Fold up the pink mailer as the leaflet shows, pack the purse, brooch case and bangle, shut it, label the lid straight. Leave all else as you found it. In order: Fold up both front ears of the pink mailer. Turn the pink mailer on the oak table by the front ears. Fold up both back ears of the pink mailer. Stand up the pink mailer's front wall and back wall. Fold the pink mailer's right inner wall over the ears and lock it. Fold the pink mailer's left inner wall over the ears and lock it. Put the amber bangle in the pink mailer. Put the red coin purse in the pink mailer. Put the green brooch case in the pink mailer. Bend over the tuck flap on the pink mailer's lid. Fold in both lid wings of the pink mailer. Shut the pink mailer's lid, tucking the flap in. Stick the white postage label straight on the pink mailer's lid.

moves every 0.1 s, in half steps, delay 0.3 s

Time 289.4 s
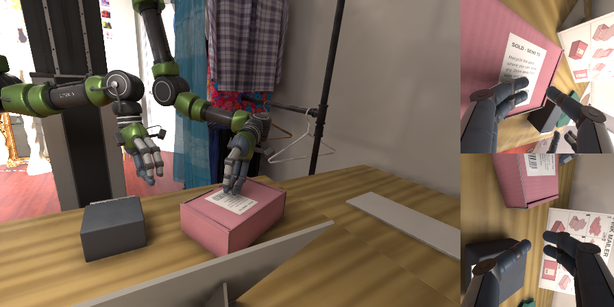C519 R457561371554561443545421458017t500483645i512517646m488516646e349520398 L503568377471571436473430434025t500522645i512479646m488479647e447517458

L478498509500498500500
L470502511
L468510511500496500500
L476518507
L484526505500496500500
L492520502
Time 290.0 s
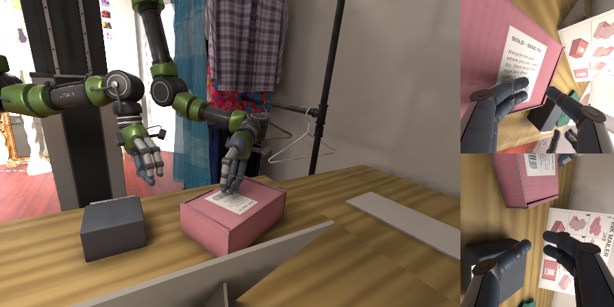C519 R457561371554561443545421458017t500483645i512517646m488516646e349520398 L500568378471571436474430434025t500522645i512479646m488479647e444518459

hold
hold
L496506500
Li500497501
Li500496501
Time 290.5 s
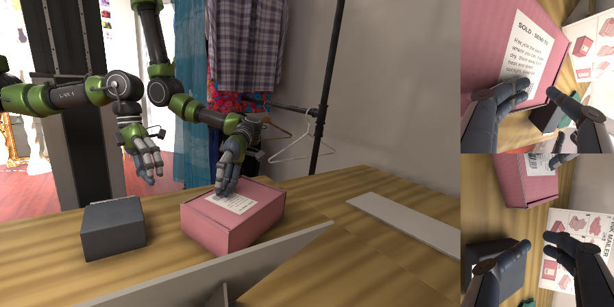C519 R457561371554561443545421458017t500483645i512517646m488516646e349520398 L498571379473572436475430433023t500522645i512482646m488480647e441519460

Li500495502
Li500494502m500498500
L496502500m500497500
L496492498i500494501
L498480498i500493502m500497501
L509470488
L523466479i500497501m500500501
L535482470i500502499m500501500
L537502466i500503498
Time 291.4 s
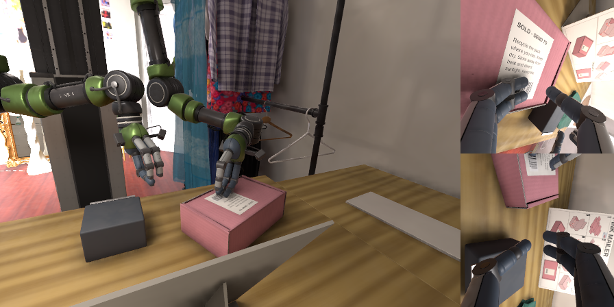C519 R457561371554561443545421458017t500483645i512517646m488516646e349520398 L498570379473572436475430433026t500522645i512477647m488478647e441519460

L527516475i500503499
L515520485
L506520496
L500518500
L498512500
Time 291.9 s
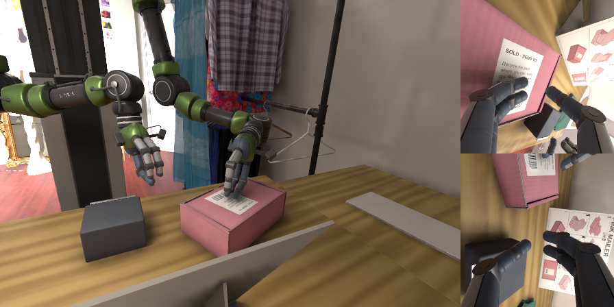C519 R457561371554561443545421458017t500483645i512517646m488516646e349520398 L504569374473571436475430433026t500522645i512479647m488479647e448517457

hold
hold
Li500497501m500499500
Li500496501
Li500495501m500498500
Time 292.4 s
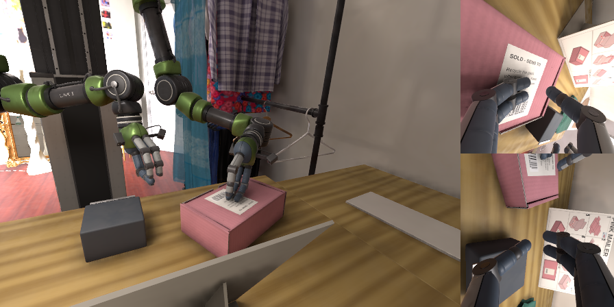C519 R457560372554561443545421458017t500483645i512517646m488516646e349520398 L505571374473572436475430433023t500522645i512482646m488481647e450516456

hold
Li500494501
R496498500t500495500i500504500m500505500 Li500493501m500497500
R488490499t500487500i500513500m500513500 L496494500i500493502m500497501
R478480495t500479500i500521500m500521500 L498478502t500504500i500488502m500492501
R472472493 L507450516t500513500i500478501m500482501
R468468493m500511500 L520424535t500519500i500470499m500479500
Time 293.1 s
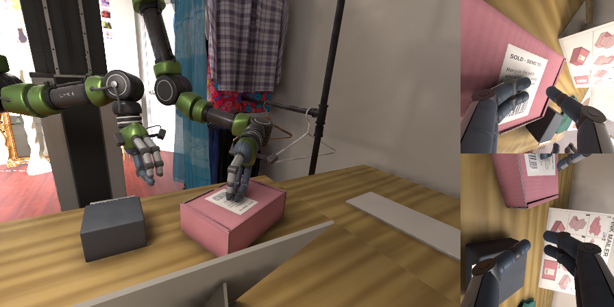C519 R457560371554561443545421458021t500480645i512518646m488518646e349520398 L505571373473572436475431432023t500522645i512482646m488481646e450516456

R466466496 L535418559t500516500i500483499m500485500
R466466496 L546428578i500495499m500493499
R466466494 L556444590i500503500m500498500
R468468491 L562456597i500504500
R468468491 L565466601
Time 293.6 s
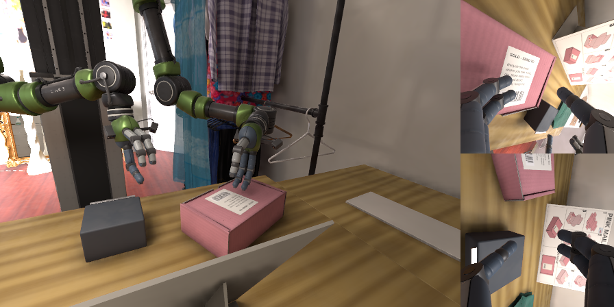C519 R452555370554562443545421458059t500461645i512538646m488537646e344520398 L508560379473572436475430433065t500539645i512455647m488460647e449517457

R470470493 L565472603
R476478497 L565478605
L567480605
L567484605
L567486605
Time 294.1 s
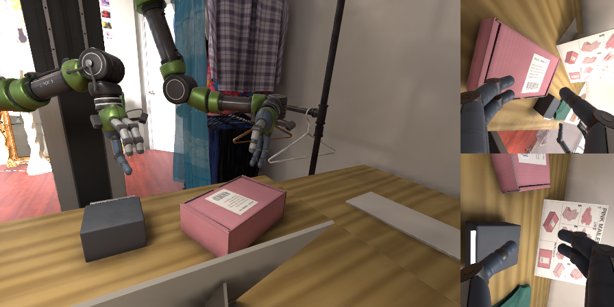C519 R446549369554562443545421458060t500461645i512538646m488537646e340520398 L521553398473571435475430433065t500541645i512459647m488459647e455516461

L569488605
L565490599
R496498500 L545492574
L524494543
hold
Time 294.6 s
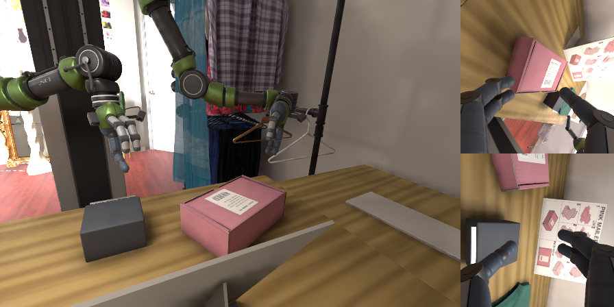C519 R445548369554561443545421458060t500461645i512538646m488537646e339520398 L534550419473571435475430433065t500541645i512459647m488459647e467511466

hold
hold
hold
hold
hold
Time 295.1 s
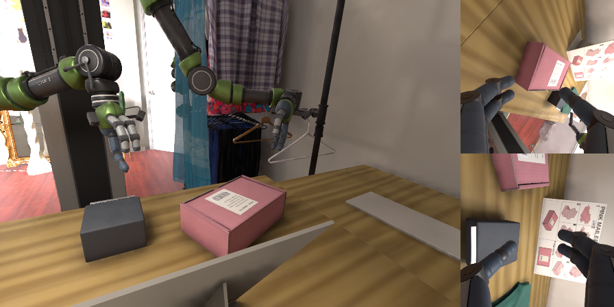C519 R445548368554561443545421458060t500461645i512538646m488537646e338520398 L539550426473571435475430433065t500541645i512459647m488459647e473507469

hold
hold
hold
hold
hold
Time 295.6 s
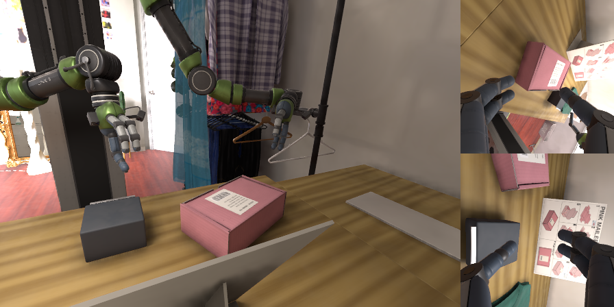C519 R445548369554561443545421458060t500461645i512538646m488537646e338520398 L539550426473571436475430433065t500541645i512459647m488459647e473507469

hold
hold
hold
hold
hold
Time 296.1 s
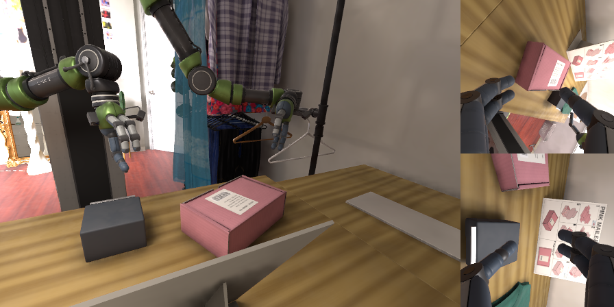C519 R445548369554561443545421458060t500461645i512538646m488537646e338520398 L539550426473571436475430433065t500541645i512459647m488459647e473507469

done
